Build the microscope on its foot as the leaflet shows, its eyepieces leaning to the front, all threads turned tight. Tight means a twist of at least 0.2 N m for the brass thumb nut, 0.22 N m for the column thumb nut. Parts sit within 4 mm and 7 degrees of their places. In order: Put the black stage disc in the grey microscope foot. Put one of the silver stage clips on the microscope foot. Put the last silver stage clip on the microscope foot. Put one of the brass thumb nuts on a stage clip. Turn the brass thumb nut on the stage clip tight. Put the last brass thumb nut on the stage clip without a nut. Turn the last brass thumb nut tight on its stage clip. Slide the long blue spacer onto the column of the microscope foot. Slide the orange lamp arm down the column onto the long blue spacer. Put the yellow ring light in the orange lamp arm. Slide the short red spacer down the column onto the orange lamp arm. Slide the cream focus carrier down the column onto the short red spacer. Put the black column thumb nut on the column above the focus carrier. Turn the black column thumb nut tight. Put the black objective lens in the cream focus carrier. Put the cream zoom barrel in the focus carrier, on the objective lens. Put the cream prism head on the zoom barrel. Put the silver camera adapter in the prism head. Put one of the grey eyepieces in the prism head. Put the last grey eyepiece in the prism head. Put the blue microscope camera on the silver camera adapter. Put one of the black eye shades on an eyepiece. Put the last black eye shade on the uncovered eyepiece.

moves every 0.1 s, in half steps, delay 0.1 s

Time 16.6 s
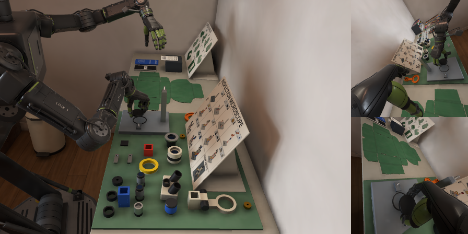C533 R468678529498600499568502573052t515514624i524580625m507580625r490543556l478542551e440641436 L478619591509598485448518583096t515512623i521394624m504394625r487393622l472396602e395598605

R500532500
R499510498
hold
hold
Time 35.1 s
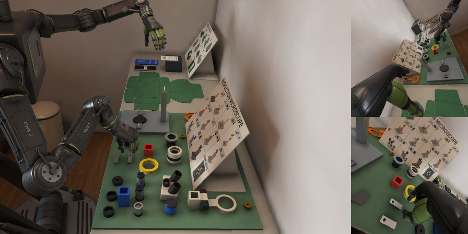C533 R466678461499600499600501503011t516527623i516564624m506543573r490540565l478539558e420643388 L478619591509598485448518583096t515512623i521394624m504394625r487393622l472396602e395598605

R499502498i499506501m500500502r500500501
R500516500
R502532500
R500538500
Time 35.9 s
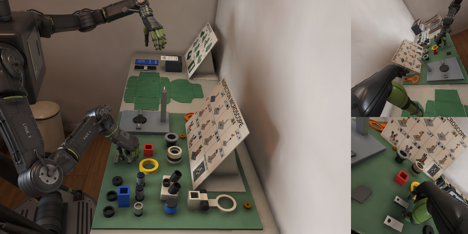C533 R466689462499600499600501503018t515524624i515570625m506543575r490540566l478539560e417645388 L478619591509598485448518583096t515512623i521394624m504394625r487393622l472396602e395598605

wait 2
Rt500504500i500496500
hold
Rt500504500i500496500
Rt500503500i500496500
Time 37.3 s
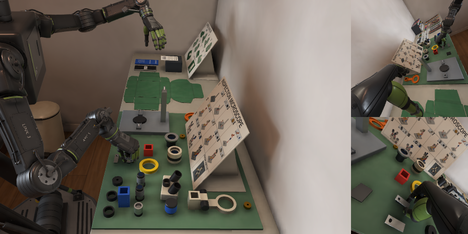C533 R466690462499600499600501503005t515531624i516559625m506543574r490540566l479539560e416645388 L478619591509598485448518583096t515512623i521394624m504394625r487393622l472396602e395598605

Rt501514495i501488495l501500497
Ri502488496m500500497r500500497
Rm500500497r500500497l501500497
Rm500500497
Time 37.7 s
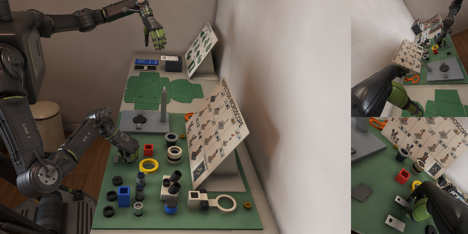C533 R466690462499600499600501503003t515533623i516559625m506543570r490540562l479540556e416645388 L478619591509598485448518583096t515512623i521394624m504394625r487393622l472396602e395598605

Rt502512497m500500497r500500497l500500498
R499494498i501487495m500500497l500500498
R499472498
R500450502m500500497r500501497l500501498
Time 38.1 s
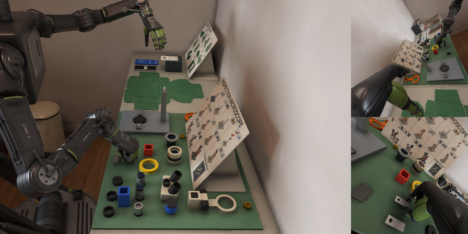C533 R466688462500600499600501503004t515532624i516558625m506544567r490540559l479540554e417645388 L478619591509598485448518583096t515512623i521394624m504394625r487393622l472396602e395598605

R500442527
R499450555e539512560
R500462588t502513496i502488496m500501498r500501499l500501499e548520595
R500474613e546524621
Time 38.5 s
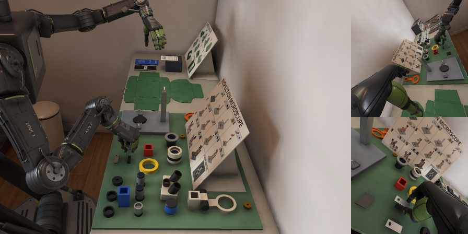C533 R467677473500600499600500503004t515532624i516558625m507544565r490541557l478541552e424647399 L478619591509598485448518583096t515512623i521394624m504394625r487393622l472396602e395598605

R502482626e537520632
R501486628m500501499r499501499l500501499e529510632
R502490626500500500500e523498631
R502490624e516490625
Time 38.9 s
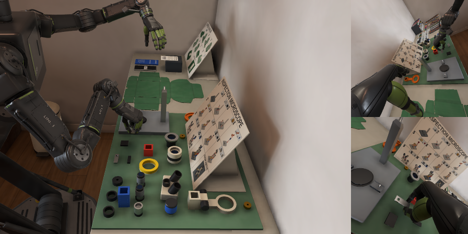C533 R467675497499600499600501503004t516532624i516558625m507545563r490542556l478542551e431650428 L478619591509598485448518583096t515512623i521394624m504394625r487393622l472396602e395598605

R502490626e508480623
R500492625e512466618
R499496619e523446604
R501506603e527438588
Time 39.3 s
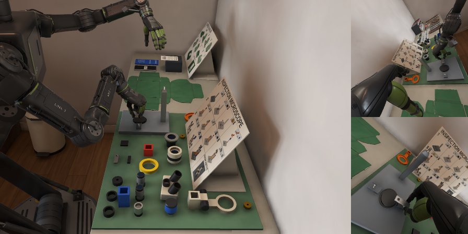C533 R468674528499600498600501503005t516532624i516558625m507545563r490542556l478542551e435642453 L478619591509598485448518583096t515512623i521394624m504394625r487393622l472396602e395598605

R503518568e517452557
R502528533e510474529
R500522510e504490509
hold
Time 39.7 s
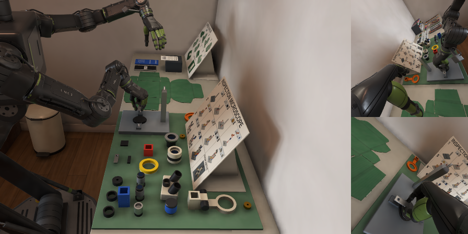C533 R469678538499600498600501503005t516532624i516558625m507545563r490542556l478542551e438635461 L478619591509598485448518583096t515512623i521394624m504394625r487393622l472396602e395598605

hold
hold
hold
R501498496502500500500
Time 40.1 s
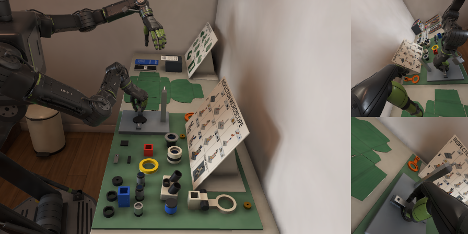C533 R469679538499600499600501503005t516532624i516558625m507545563r490542556l478542551e438635461 L478619591509598485448518583096t515512623i521394624m504394625r487393622l472396602e395598605

R501500496504498499500e508494494
R501500496506498499500e512490491
R501500496506498499500e512492491
R501500496506498499500e510494492
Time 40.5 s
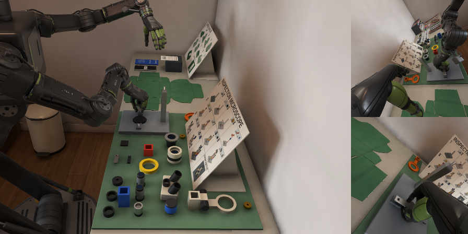C533 R469679538500600502600500505005t516532624i516558625m507545563r490542556l478542551e440634458 L478619591509598485448518583096t515512623i521394624m504394625r487393622l472396602e395598605

R501498496506498499500e512492493
R501498496e512490493
R499500496504498499500e510492494
R501500496506498499500e510492492
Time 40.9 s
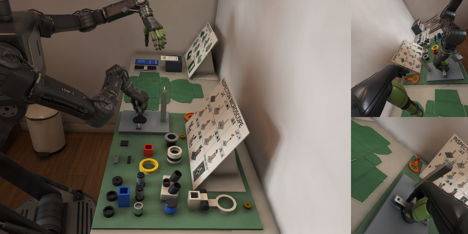C533 R469680538500600506600500506005t516532624i516558625m507545563r490542556l478542551e442633456 L478619591509598485448518583096t515512623i521394624m504394625r487393622l472396602e395598605

R501502496506500499500e508492492
R499504498e507492497
R498506500e506492501
R500508498e505492503
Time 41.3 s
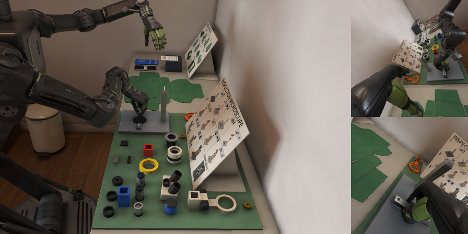C533 R470681538500600508600499506005t516532624i516558625m507545563r490542556l478542551e444631455 L478619591509598485448518583096t515512623i521394624m504394625r487393622l472396602e395598605

R499508498e506490501
R499508498e505490503
R499508498e503492503
R500506498e500496500
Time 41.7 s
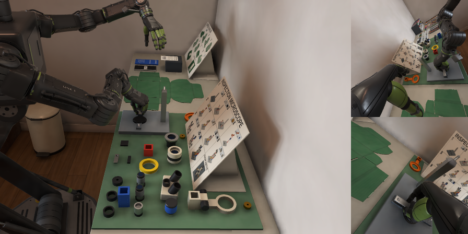C533 R470683538500600508600499506005t516532624i516558625m507545563r490542556l478542551e445629455 L478619591509598485448518583096t515512623i521394624m504394625r487393622l472396602e395598605

R499506498e498500501
hold
hold
hold
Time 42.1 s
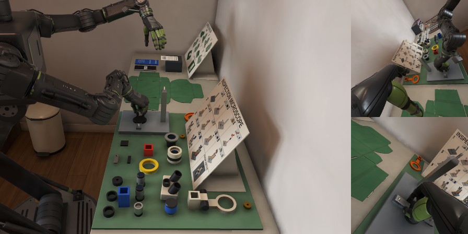C533 R470684538500600508600499506005t516532624i516558625m507545563r490542556l478542551e445630455 L478619591509598485448518583096t515512623i521394624m504394625r487393622l472396602e395598605

hold
R498498500496498499500
R498498500494498499500
R498496500494500501500
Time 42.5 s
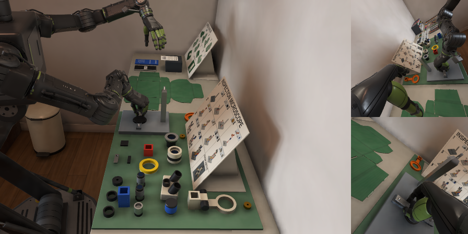C533 R470684538500600506600499507005t516532624i516558625m507545563r490542556l478542551e445629456 L478619591509598485448518583096t515512623i521394624m504394625r487393622l472396602e395598605

R498496500494500501500
R498496500494500501500
R499496498494500499500
R499494498496500499500
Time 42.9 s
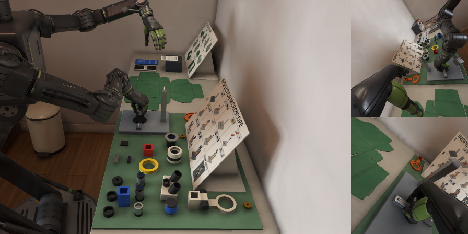C533 R470684538500600502600500507005t516532624i516558625m507545563r490542556l478542551e444628458 L478619591509598485448518583096t515512623i521394624m504394625r487393622l472396602e395598605

R498494500496500501500
R498496500494500501500
R499496498494500499500
R499496498494500499500
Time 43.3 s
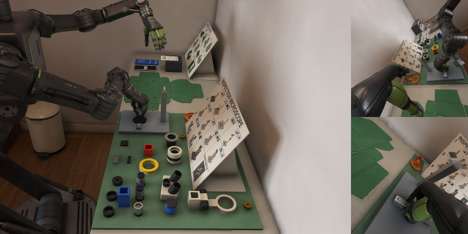C533 R470684538500600497600500507005t516532624i516558625m507545563r490542556l478542551e444627460 L478619591509598485448518583096t515512623i521394624m504394625r487393622l472396602e395598605

R498500500
R498506500498500500500
R499506498
hold
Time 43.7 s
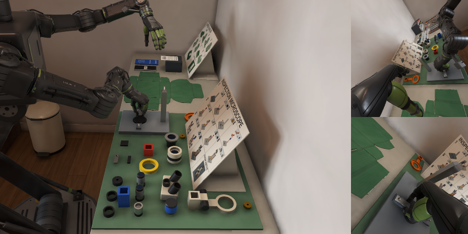C533 R470685538500600495600500507005t516532624i516558625m507545563r490542556l478542551e443627462 L478619591509598485448518583096t515512623i521394624m504394625r487393622l472396602e395598605

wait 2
Rt501510497i501491497r500501500
R499500498t500503499i500497499
Rt500499500i500501500r500499500
Rt500497500i500503500r500499500
Rt500497500i499504500
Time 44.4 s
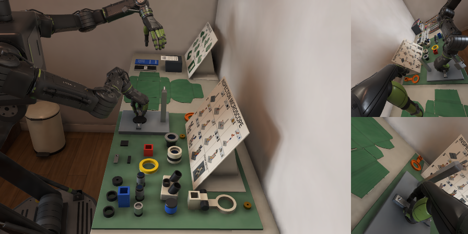C533 R470685538501600495600500507007t516531624i516559625m507545563r490542556l478542551e443627462 L478619591509598485448518583096t515512623i521394624m504394625r487393622l472396602e395598605

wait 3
Ri500502500
Rt500501500
hold
hold
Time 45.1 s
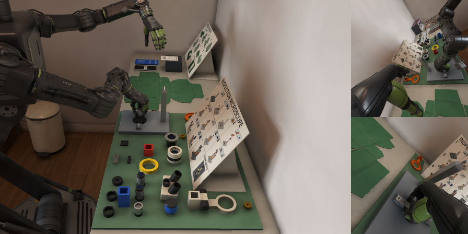C533 R469685538500600495600500507011t516529624i515563625m507545563r490542556l478542551e443627462 L478619591509598485448518583096t515512623i521394624m504394625r487393622l472396602e395598605

Rt501500500i499502501
Ri499502501
R499494496t500495500i499508501m500500502r500500502l500499501
R499474496500496500500i499509500m500498504l500499503
R497452493500490500500i500506500m500498508r500499506l501498505
R495454478502472500500i500501500m500499504r500499504l501497504e532480458
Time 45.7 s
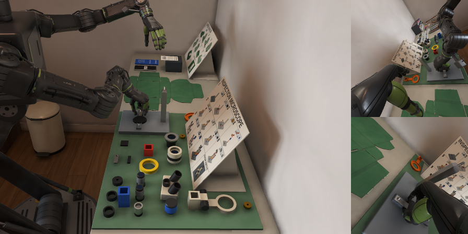C533 R469680538501600495599500510018t515524624i514571625m507544567r490541559l478541554e445626460 L478619591509598485448518583096t515512623i521394624m504394625r487393622l472396602e395598605

R490470463502454500500m500500506l501499505e540482427
R489482452502440500500i500498500m500500505r500500502l501499504e538484408
R487486448502432500500m500499503r500500502l500500503e533482403
R489488448501430502500m499500502r500500502e527478402
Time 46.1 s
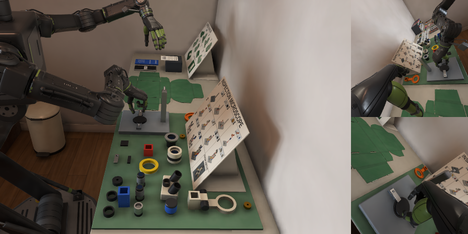C533 R467675528503600497584500555018t515524624i515570626m507543573r490540563l478539559e453622441 L478619591509598485448518583096t515512623i521394624m504394625r487393622l472396602e395598605

R487490448501432502500r500500502l500500501e520474404
R488490444501432502500r500500502e515466409
R487492442500430502500r500500502e512458412
R488494438500430502500
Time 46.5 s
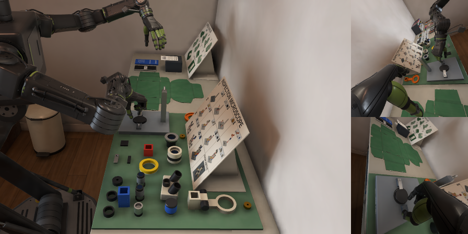C533 R464674516503600498545500589018t515524624i515570626m506543574r490540565l478539560e456615421 L478619591509598485448518583096t515512623i521394624m504394625r487393622l472396602e395598605

R486498435501430502500r500500501
R485498433501430502500
R485498431500432502500e503442453
R488498436500436502500e500452463
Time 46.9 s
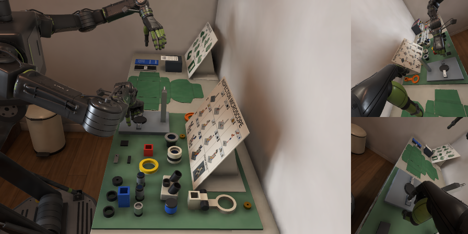C533 R461673502504600500496500600018t515524624i515570626m506543574r490540566l478539560e456604407 L478619591509598485448518583096t515512623i521394624m504394625r487393622l472396602e395598605

R490498438499438504500
R488500438499436504500
R484498435501432502500
R483498432501430502500
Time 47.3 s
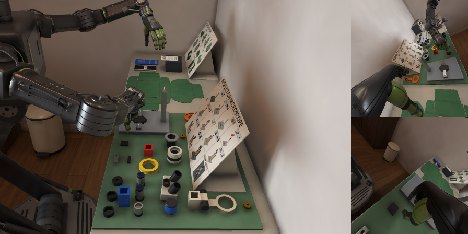C533 R459673489502600501451500587018t515524624i515570626m506543574r490540566l478539560e454603400 L478619591509598485448518583096t515512623i521394624m504394625r487393622l472396602e395598605

R485500433500428502500
R487504433498428501500
R486508435498430501500e503500507
R486510437498430501500e506496512
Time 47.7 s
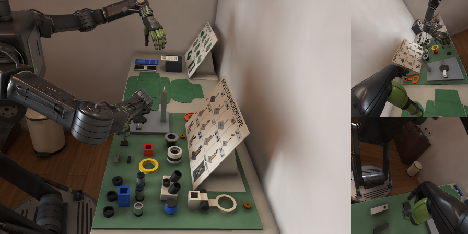C533 R456674476501600502418500557018t515524624i515570626m506543574r490540566l478539560e453605398 L478619591509598485448518583096t515512623i521394624m504394625r487393622l472396602e395598605

R488512438498430500500e507498514
R489514440498432500500
R488518444498436501500
R492526457498452501500
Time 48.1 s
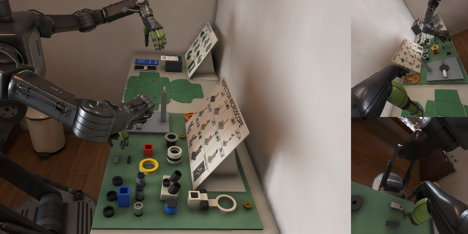C533 R453678464500600501401500510018t515524624i515570626m506543574r490540566l478539560e454605400 L478619591509598485448518583096t515512623i521394624m504394625r487393622l472396602e395598605

R494534474498472500500
R497526487498486500500
R497512495
hold
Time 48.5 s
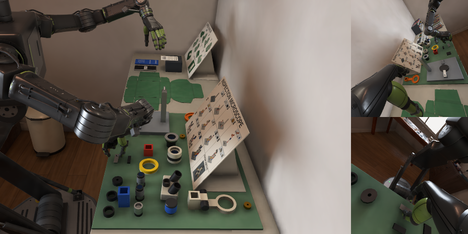C533 R453683461500600500400500496018t515524624i515570626m506543574r490540566l478539560e454607401 L478619591509598485448518583096t515512623i521394624m504394625r487393622l472396602e395598605

hold
R500514500
R502530500
R502534499
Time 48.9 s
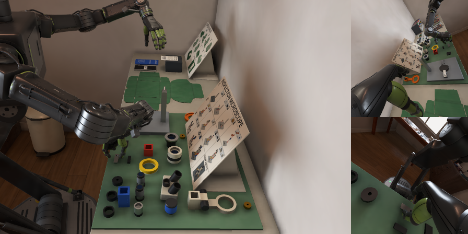C533 R453688461500600500400500497018t515524624i515570626m506543574r490540566l478539560e454609403 L478619591509598485448518583096t515512623i521394624m504394625r487393622l472396602e395598605

R500526498500500498500e500508508
R498514500e501502506
Re501500504
R499500498
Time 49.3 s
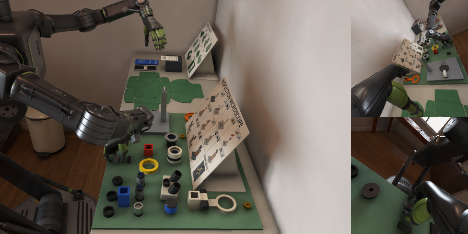C533 R453690461500600500400500497018t515524624i515570626m506543574r490540566l478539560e454610404 L478619591509598485448518583096t515512623i521394624m504394625r487393622l472396602e395598605

Rt499504501i500494500
hold
Rt500504500i501494500
R500500498t500506499i501492499
Ri501492499
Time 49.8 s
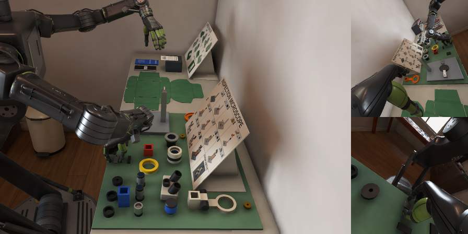C533 R453690461500600500400500497011t515529624i515566626m506543574r490540566l478539560e454610404 L478619591509598485448518583096t515512623i521394624m504394625r487393622l472396602e395598605

Rt500504500i500492499
Rt500503501i500494500
Ri500494500
Rt500501499i500496499
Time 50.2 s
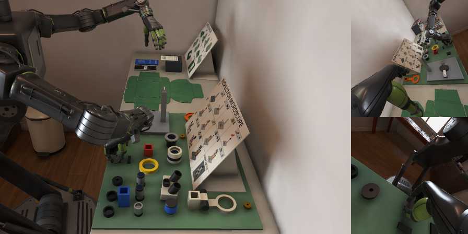C533 R453690461500600500400500497005t515532625i515561626m506543574r490540566l478539560e454610404 L478619591509598485448518583096t515512623i521394624m504394625r487393622l472396602e395598605

Rt501507497i502492497m500500499r500500499l501500498
Rt501513495i502487494m501500497r500500497
Rt501514496i502487495l501500497
Rt501514496i502486495m500500497r500500497
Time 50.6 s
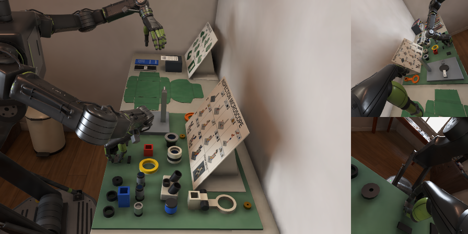C533 R453690461500600500400500497003t515533624i516559625m507543572r490540564l479539558e454610404 L478619591509598485448518583096t515512623i521394624m504394625r487393622l472396602e395598605

Ri502487496m500500497r500500497l501501497
Rt502514496m500500497
Rm500500497r500500497l500500498
Rm500500497r500500497l500500498
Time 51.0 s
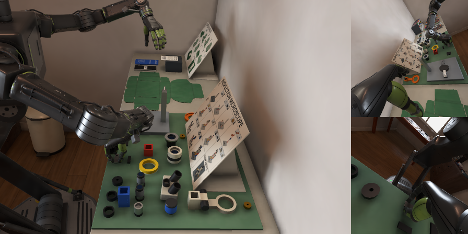C533 R453690461500600500400500497003t515533624i516558625m507544568r490540561l479540555e454610404 L478619591509598485448518583096t515512623i521394624m504394625r487393622l472396602e395598605

R499494498
R499474498m500500497r500501497l500501498
R500452502500504500500
R502450511500516500500m500500497l500501498
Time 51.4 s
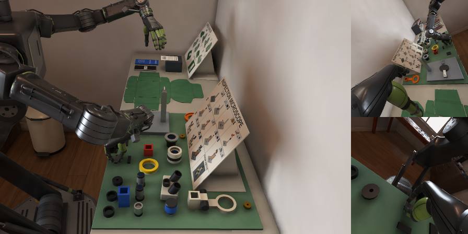C533 R453685461500600500400500498003t515533624i516559625m507544565r490541557l479540552e454608402 L478619591509598485448518583096t515512623i521394624m504394625r487393622l472396602e395598605

R504460519500532500500
R507474532500550500500m500501498r500501499l500501499e498490489
R509486539500562500500e496496489
R511492542500566500500e493504486
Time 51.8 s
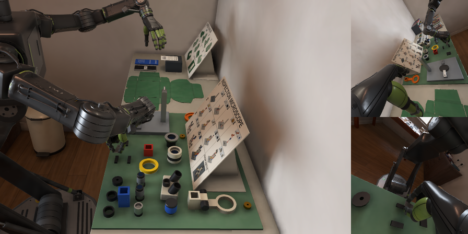C533 R455680467500600500403500525004t515533624i516559625m507544563r490541556l478541551e453606400 L478619591509598485448518583096t515512623i521394624m504394625r487393622l472396602e395598605

R510494543500566498500r499502499e493504486
R510494543500566498500e494502488
R510492543500566498500e495498487
R510492543502568500500e496494489
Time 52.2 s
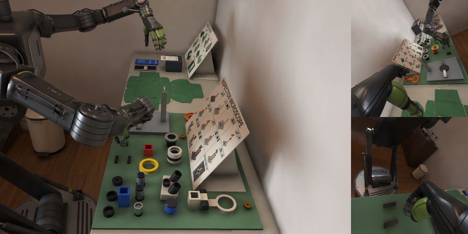C533 R458678477500600499431501573004t515533624i516559625m507545563r490543556l478542551e452606397 L478619591509598485448518583096t515512623i521394624m504394625r487393622l472396602e395598605

R510492543502568500500
R511492542500566500500
R511494542499566498500
R511494542499566498500
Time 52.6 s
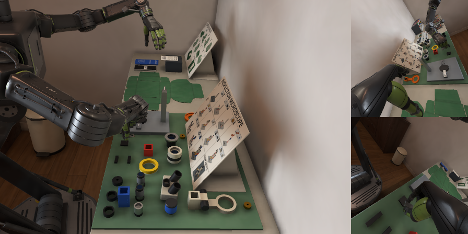C533 R460677486500600499468501595004t515533624i516559625m507545563r490543556l478542551e452603396 L478619591509598485448518583096t515512623i521394624m504394625r487393622l472396602e395598605

R508492543500566500500e505506513
R508492543502566500500e498534516
R511492542500568498500e497546522
R515492542500570498500
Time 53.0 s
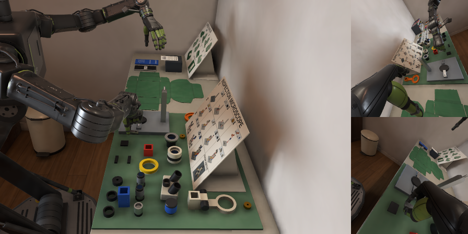C533 R463676495499600499516501599004t515533624i516559625m507545563r490543556l478542551e453608400 L478619591509598485448518583096t515512623i521394624m504394625r487393622l472396602e395598605

R514492544500570498500
R512492544500570498500
R512490544500568498500
R512492544500568498500
